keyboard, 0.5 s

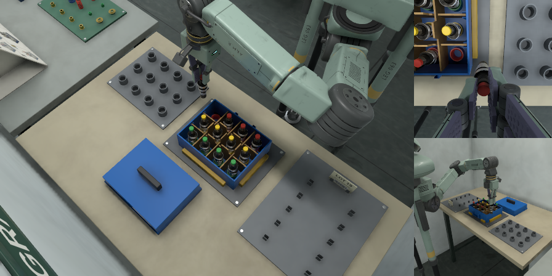R -29 716 574, -1 100 1, -74 -1 67, 11. Base. Camera 890, -2 88 47, 100 2 0

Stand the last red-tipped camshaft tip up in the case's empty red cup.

> d30 r1 s37 x11
